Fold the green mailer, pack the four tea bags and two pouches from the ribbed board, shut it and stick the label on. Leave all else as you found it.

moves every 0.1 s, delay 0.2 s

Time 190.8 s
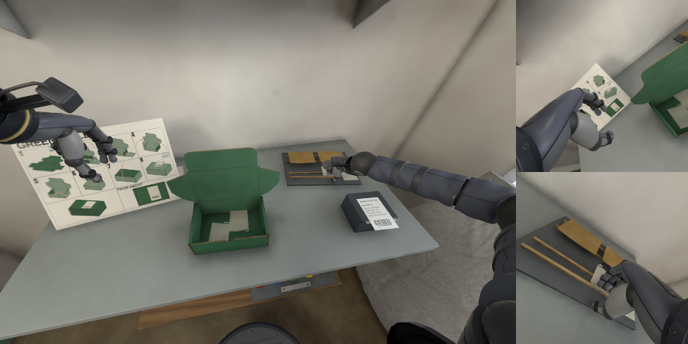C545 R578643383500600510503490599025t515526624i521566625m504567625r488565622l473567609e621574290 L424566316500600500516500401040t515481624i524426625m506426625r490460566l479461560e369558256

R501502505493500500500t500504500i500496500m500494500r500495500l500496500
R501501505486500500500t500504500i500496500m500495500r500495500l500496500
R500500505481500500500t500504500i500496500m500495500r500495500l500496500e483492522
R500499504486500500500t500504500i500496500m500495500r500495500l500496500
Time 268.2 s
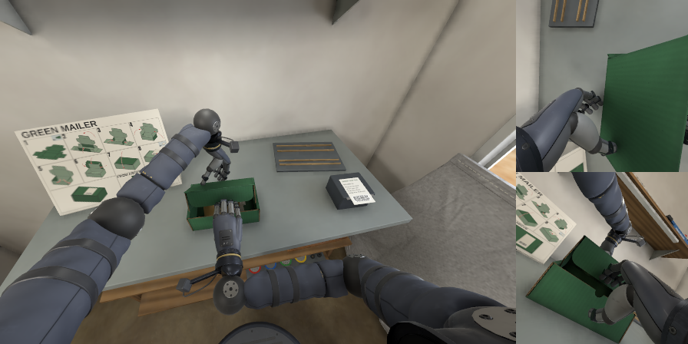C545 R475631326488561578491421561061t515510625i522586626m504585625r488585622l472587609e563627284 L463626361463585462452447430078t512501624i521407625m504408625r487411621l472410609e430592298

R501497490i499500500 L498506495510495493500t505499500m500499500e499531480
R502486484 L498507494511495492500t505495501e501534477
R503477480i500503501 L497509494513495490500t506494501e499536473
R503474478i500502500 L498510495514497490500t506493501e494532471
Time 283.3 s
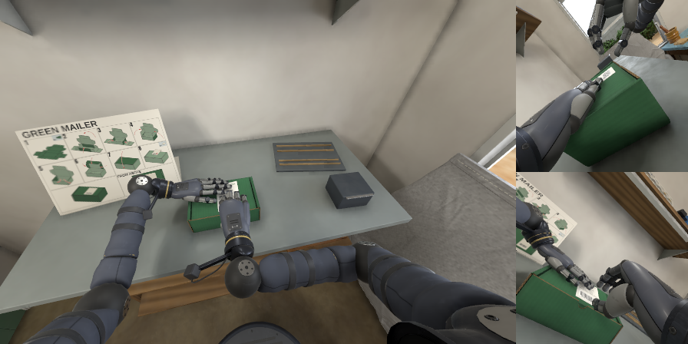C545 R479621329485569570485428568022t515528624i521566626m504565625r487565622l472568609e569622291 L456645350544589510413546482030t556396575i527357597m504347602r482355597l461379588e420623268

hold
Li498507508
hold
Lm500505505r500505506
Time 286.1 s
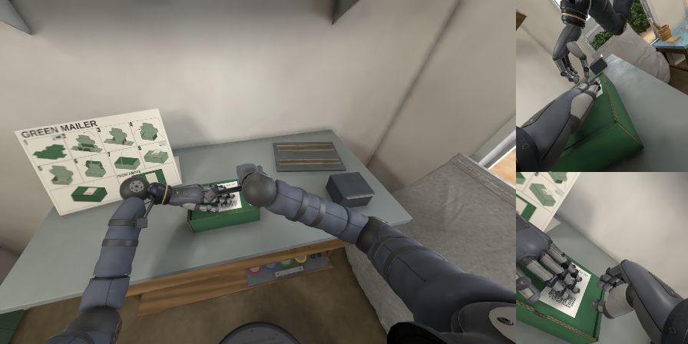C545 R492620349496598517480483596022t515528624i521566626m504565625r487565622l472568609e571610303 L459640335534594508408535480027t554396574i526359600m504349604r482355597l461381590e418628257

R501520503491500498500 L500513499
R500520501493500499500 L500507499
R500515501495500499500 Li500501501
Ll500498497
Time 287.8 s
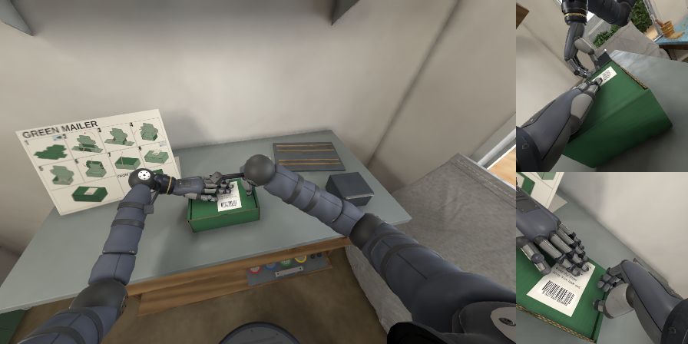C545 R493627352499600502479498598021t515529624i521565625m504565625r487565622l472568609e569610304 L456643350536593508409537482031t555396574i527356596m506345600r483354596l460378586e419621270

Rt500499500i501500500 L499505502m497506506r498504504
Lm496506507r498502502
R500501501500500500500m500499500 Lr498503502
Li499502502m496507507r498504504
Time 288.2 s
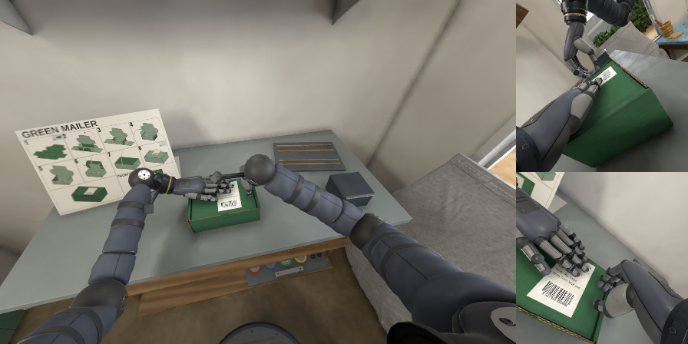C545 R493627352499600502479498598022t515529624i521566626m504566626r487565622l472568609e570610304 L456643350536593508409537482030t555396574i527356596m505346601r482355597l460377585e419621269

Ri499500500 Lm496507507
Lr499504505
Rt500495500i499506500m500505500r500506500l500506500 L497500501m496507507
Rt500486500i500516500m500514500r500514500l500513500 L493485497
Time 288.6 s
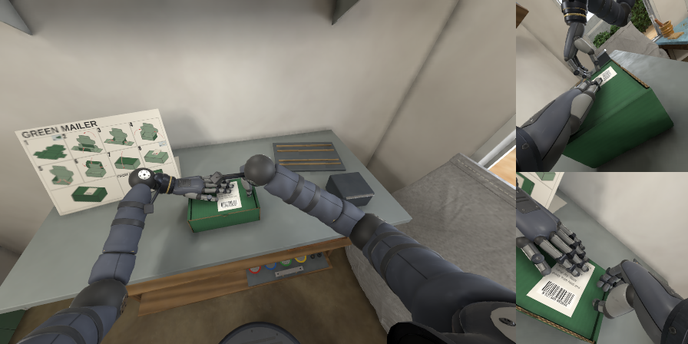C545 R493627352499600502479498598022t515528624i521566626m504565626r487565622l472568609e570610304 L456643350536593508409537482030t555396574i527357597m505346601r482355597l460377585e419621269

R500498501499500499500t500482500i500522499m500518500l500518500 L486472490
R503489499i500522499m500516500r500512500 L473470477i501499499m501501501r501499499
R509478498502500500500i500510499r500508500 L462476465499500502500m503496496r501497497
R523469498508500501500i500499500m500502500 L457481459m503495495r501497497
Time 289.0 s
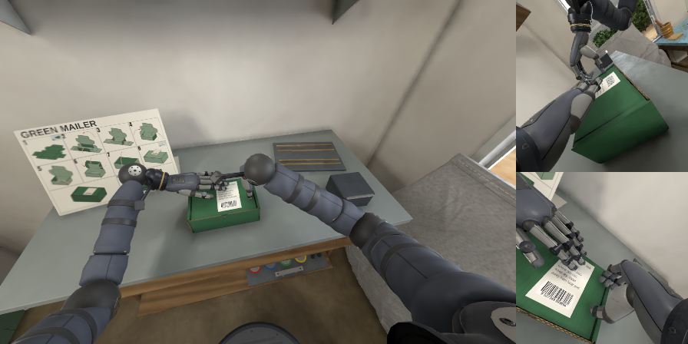C545 R493625351500600501479499598058t515511625i521587625m504583626r487580622l472586610e569609303 L450634345533594507408534481026t555396574i526358598m501352607r481358601l460377585e413620266

R535465499513500503500i500494501m500499500 L456482459499500501500m502496496e464496467
R542467500515500503500 L456482460499500501500e457488464
R542469500515500503500 L458482461e458484463
R538472500514500503500 L461484464499500501500e465483465
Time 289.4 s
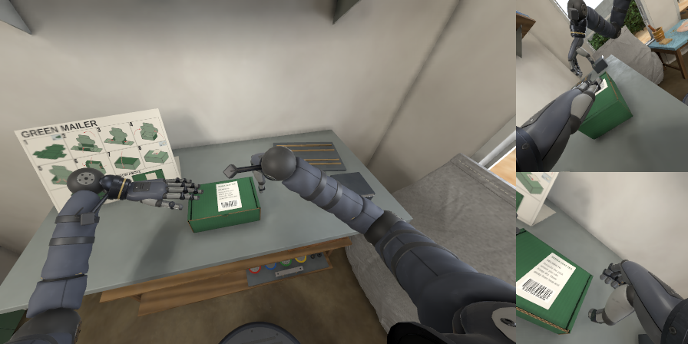C545 R507611352496598518480482596061t515509624i521585625m504585625r487585622l472587609e583606302 L431625328531595507407532480029t555396574i527357597m504347602r482355598l460377585e397618252

R529479500511500502500 L467488471e470481470
R515489500506500501500 L482493484e482486482
R504497501
L500501501
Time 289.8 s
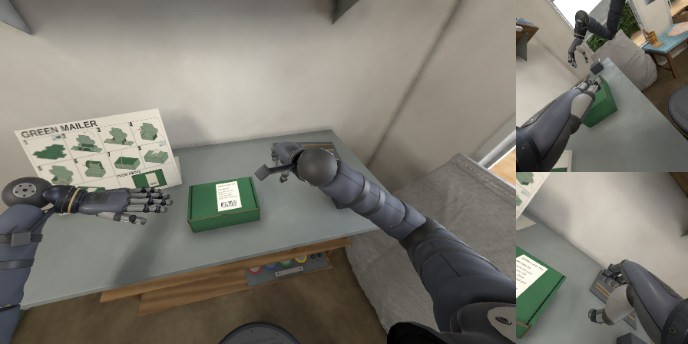C545 R519601352493594533480466592060t515509624i521584626m504585625r487585622l472587609e596604297 L417620316530595507407531480029t555396574i527357597m504347602r482355598l460377585e385612240

hold
hold
R500500499
R501500498
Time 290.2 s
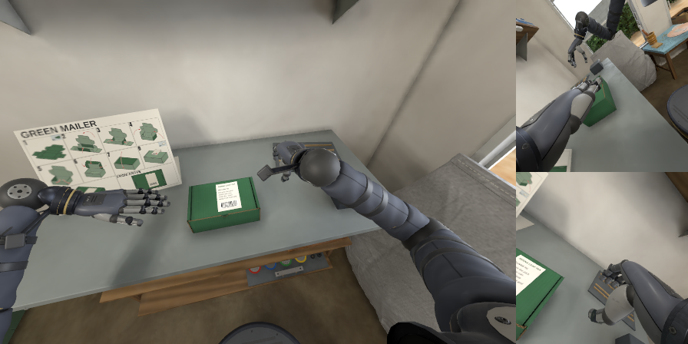C545 R519602352493594533480466592060t515509624i521584626m504585625r487585622l472587609e596604296 L417620315530595506407531480029t555396574i527357597m504347602r482355598l460377585e385611239

R501500498 L501500500
hold
hold
hold
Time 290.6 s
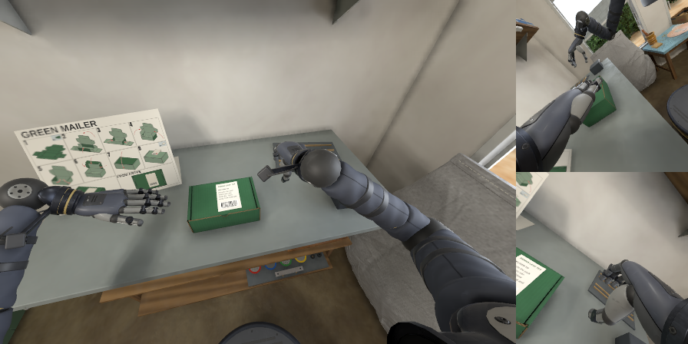C545 R519602352493594533480466592060t515509624i521584626m504585625r487585622l472587609e596604296 L418620315530595506407531480029t555396574i527357597m504347602r482355598l460377585e385612239

R485509499497500499500t500506500i500494500m500493500r500494500l500494500 L515507508501500501500
R470519499493500499500t500512500i500489500m500488500r500488500l500489500 L532514516
R460526500491500498500i500489500m500488500r500488500l500490499 L542519522501500501500
R457529499490500498500t500510500i500487500m500487500r500487499l500490499 L545520524502500501500
R460527498490500498500t500510500i500494500m500494500r500494499l500494500e462507510 L546520524503500501500e526515520
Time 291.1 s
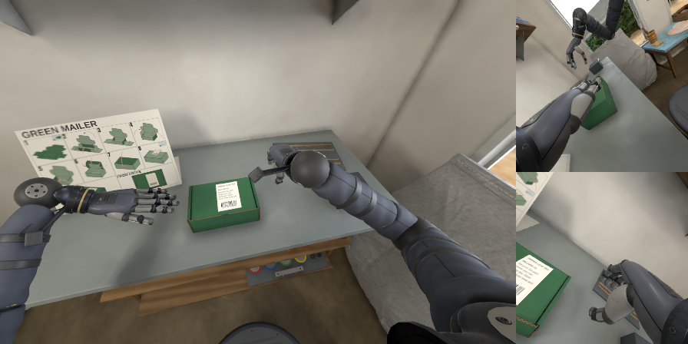C545 R511607352494596527480472594044t515517625i521577626m504576626r487577622l472579610e585607300 L427624320529595507407530480029t555396574i527357597m504347602r482355598l460377585e390615244

R467524498491500498500t500503500i500494500m500495500r500495500l500494500e470504507 L543519522e527515519
R479521499493500499500t500504500l500496500 L534518517502500500500
R490519500494500499500t500502499i500497499m500498499 L523517511
R496518500494500499500t501508498i500495499m500497499 L511517505
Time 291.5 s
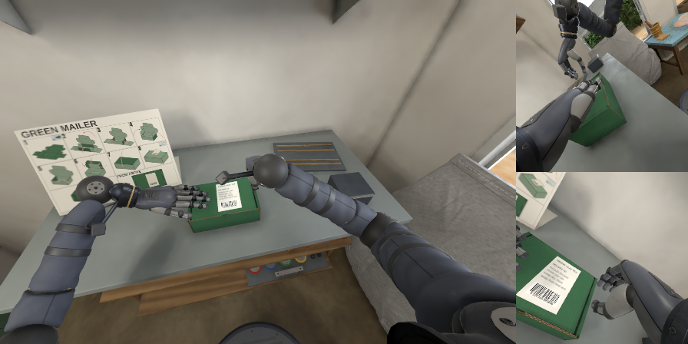C545 R495618350498599513480487597026t515525625i521567626m504567626r487567622l472570609e572610303 L446633330528596509406529481029t555396574i527357597m504347602r482355598l460377585e400620252

R499517500494499499500t500502500i501500500m500499500 L503517502
R500517501494500499500i500501500 L500518500
R500516501495500499500m500501500 L500517499
R500511500497500499500t500499500m500501500 L500511499
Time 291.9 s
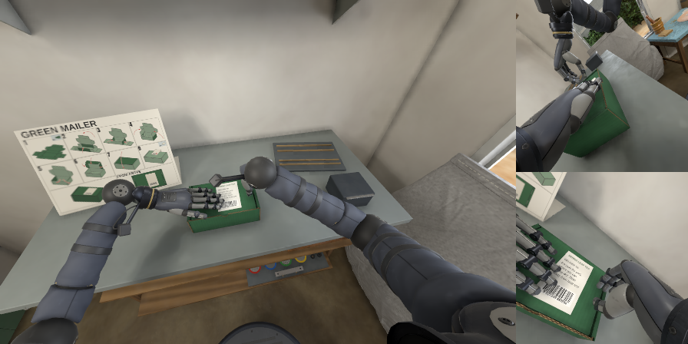C545 R494626350499600504479496598019t515530624i521564625m504564625r487566622l472568609e570611302 L450640332528595510406529482029t555396574i527357597m504347602r482355598l460377585e403622251

Ri500502501 L500508502
Rm500501501 L498506511r501501501
Rm500502501 L496504520r501502502
Rt501499501i501503501 L494504526i499503504m499503504
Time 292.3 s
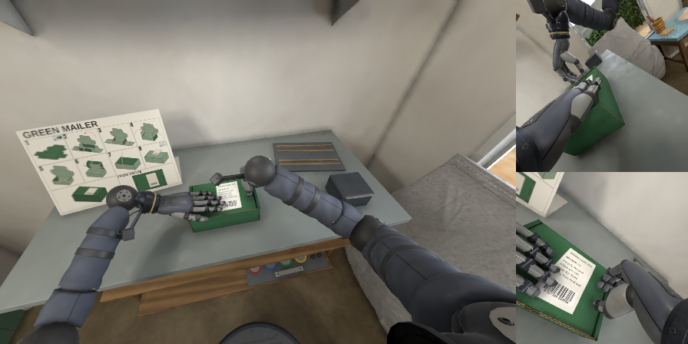C545 R493627351499600502479498598020t514529624i521564625m504564625r487566622l472568609e569611303 L450643333530595511407532482032t555396574i527355594m505344598r482353596l460377585e403623253

L493503527r499502502
Rt501498501 L493503527i498504505m498504506r499503503
Rt501498501i501503502m500502501 L495504526m498506507
Rt501497501 L502504523m497506507r498503503
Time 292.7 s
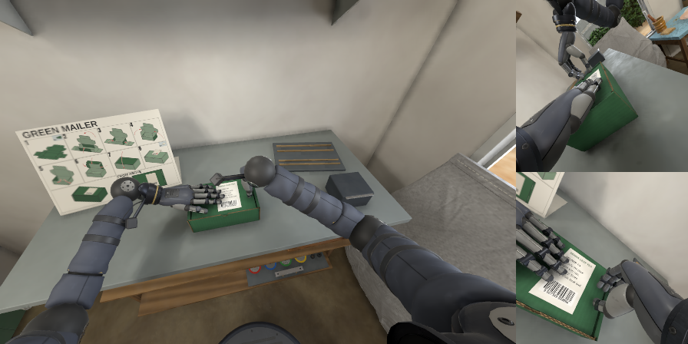C545 R493627351499600502479498598020t515530624i521564625m504565625r487566622l472568609e569611303 L448643343530595511407532483032t555396574i528355594m506344598r483354595l460377585e405619262

L510505518i498504505m497506507r498503503
Ri500505501 L517505513i498505505r498503503
L521506509i498504505m497505506
Rt501497500 L522506503i498504505e512505503
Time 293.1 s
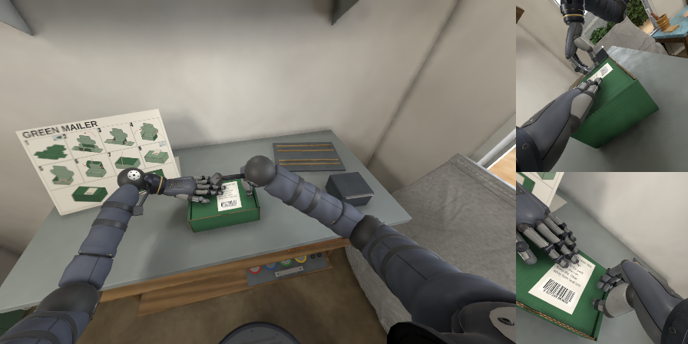C545 R493627352499600502480498598020t515529625i521563625m504565625r487566622l472568609e569611303 L450642351531594511407532483031t555396574i527356596m505345600r482355597l460377585e409617269

Ri501506501 L519506497
L514507488i500503503m501504505r501501502
R500511500 L509507480m502504504r502501502
Ri500507502 L506507476i503503503r502502503
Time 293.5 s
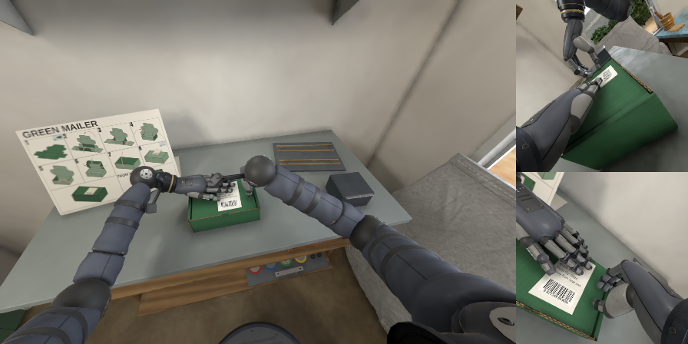C545 R493627351499600502479498598021t515529624i521563625m504565625r487566622l472568609e569611303 L459642350531594512407533482030t555396574i524356597m501346601r481356598l460377585e412620267

L505507475i503504504m504504505r502502503
Ri500508502m499502502 L504507475i504505505m504507507r502502503
L504507477m505507507
Ri501509502 L502507485m505507507r502501502
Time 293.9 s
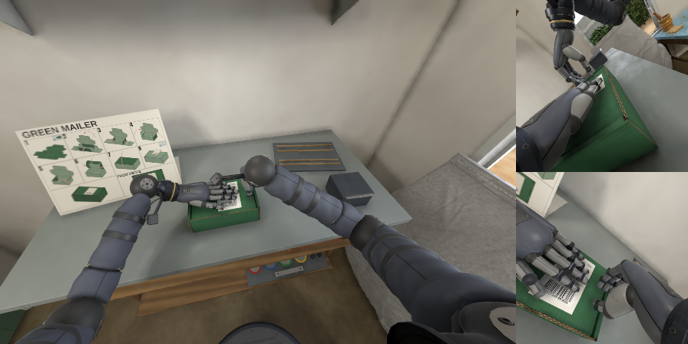C545 R493627351499600502479498598021t515528624i521563625m504565625r487566622l472568609e569611303 L461643341530595512407532481031t555396574i525356596m501345600r481355597l460377585e409624258

Li503504505r502502502
Ri501509502 Lm505507507
Li503504504
R500501502500500500500i501510502 Lm504507507
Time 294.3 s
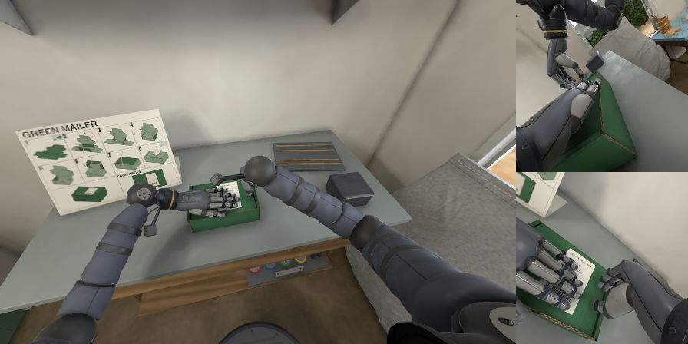C545 R493627351499600502479498598021t515528624i521564625m504565625r487566622l472568609e569611303 L462643336531594512407533481030t555396574i526357597m503346601r483356599l460377585e409625255

hold
Rt500501500m500501501 Lr501501500
R500503501m501501500 Lr500501500
Rt499502500i500502501 Lr500501499
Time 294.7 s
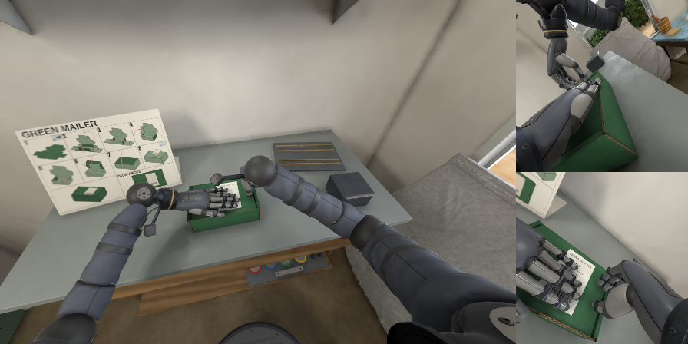C545 R493627351499600502479497598026t516526625i522570626m503566626r487566622l472568609e569611303 L462642335531594512408533481029t555396574i527357597m505347602r484356599l460377585e409625255

R500501501500500500500i500501501 Lm503506507r500501499
Ri499500500m500500499 Lr500500498
R500501501i500499499m500499499 Lm503508508r499499497
Lm502507508r499499496
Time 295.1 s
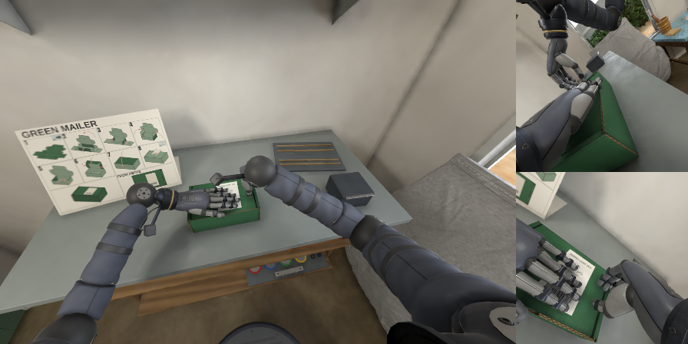C545 R493626351499600503479497598024t515528625i521570627m504567626r487566622l472568609e570611303 L462642335531594512408533481029t555396574i527357597m505347602r483356599l460377585e409625255

Rt500496500i500502499m500503500r500503500l500504500 L499504498r499498495
Rt500488500i500511499m500512500r500510500l500511500 L495490496r499497494
R500498500499500500500t500482500i499520499m500515500r500514500l500518500 L489475494i500504504m502507507r499499499
R502490500498500499500i499521499m500514500r500512500 L473470488i499500500m501507507r500502503
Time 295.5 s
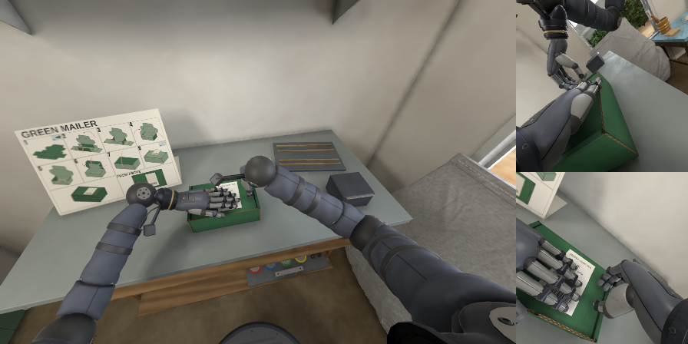C545 R493627351499600502479497598032t515524625i521572625m504570625r487570622l472573609e570611302 L462641334530595511407532481027t556396574i528359599m506349605r482354594l460377585e408624254

R507480499500500499500i500508500r500509500 L457474481498500501500i499497497m499496496r500502504
R520471498507500501500i500498500 L449480477i499496497m498494493
R533466499512500502500i500494501 L448482477498500499500i499497498m498495494e474488479
R542466500515500503500t500499500i500496500 L450482477m499497496e477488480
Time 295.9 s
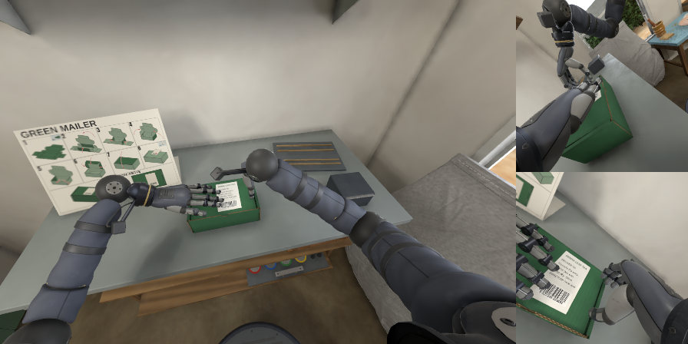C545 R497619351499600505479495598061t515510625i521588625m504584625r487584622l472587609e573609303 L446630327529595509407530480028t555396574i527357598m506350606r482354597l460377585e397619249

R543468501516500504500 L451482478498501500500e477486481
R539472500514500503500 L453484479498501500500e479485483
R531477500512500502500 L458487482498500499500
R518487500507500501500 L475493489
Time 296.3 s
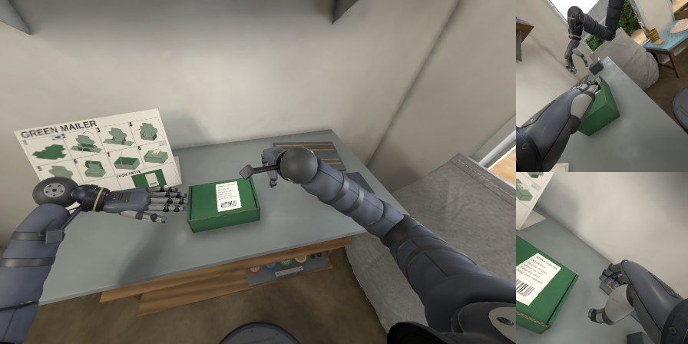C545 R514605352494596527480472594060t515509625i521584625m504584625r487584622l472587609e590606299 L424622318530595507407531481029t555396574i527356597m505347602r482355597l460377585e387613241

L492498497
hold
hold
hold
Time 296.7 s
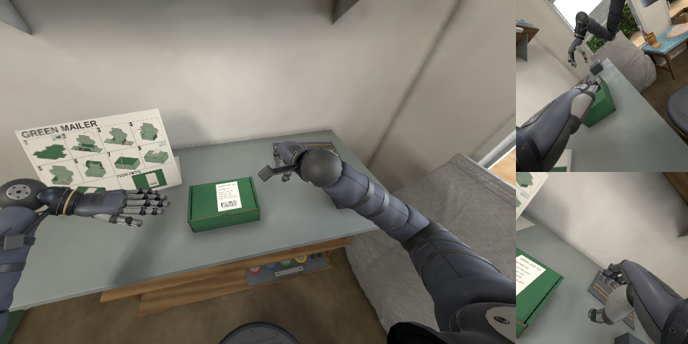C545 R519601352493594533480466592060t515509625i521584625m504584625r487584622l472587609e596604296 L418620315531595506407531480029t555396574i527356597m505347602r482355597l460377585e384611239

hold
hold
hold
hold
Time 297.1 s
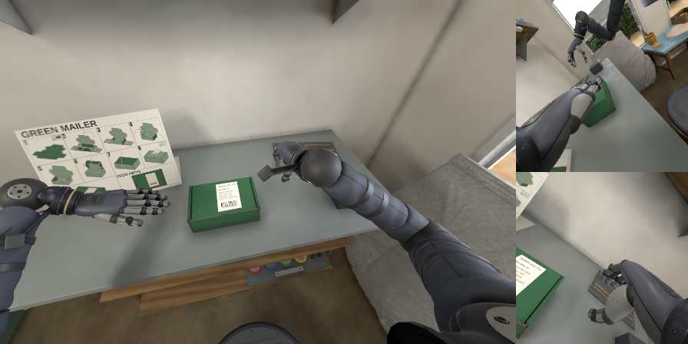C545 R519601352493594533480466592060t515509625i521584625m504584625r487584622l472587609e596605296 L418620315530595506407531480029t555396574i527356597m505347602r482355597l460377585e384611239

hold
hold
hold
hold
hold
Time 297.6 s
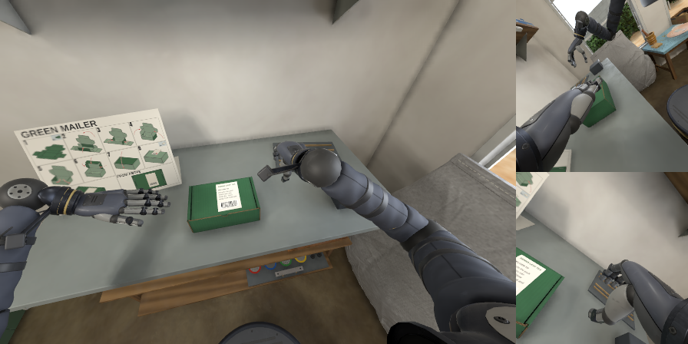C545 R519601352493594533480466592060t515509625i521584625m504584625r487584622l472587609e596605296 L418620315530595506407531480029t555396574i527356597m505347602r482355597l460377585e384611239

hold
hold
hold
hold
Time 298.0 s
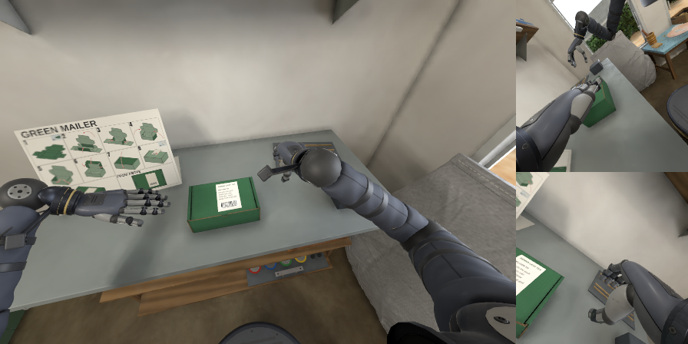C545 R519601352493594533480466592060t515509625i521584625m504584625r487584622l472587609e596605296 L418620315530595506407531480029t555396574i527356597m505347602r482355597l460377585e384611239

done
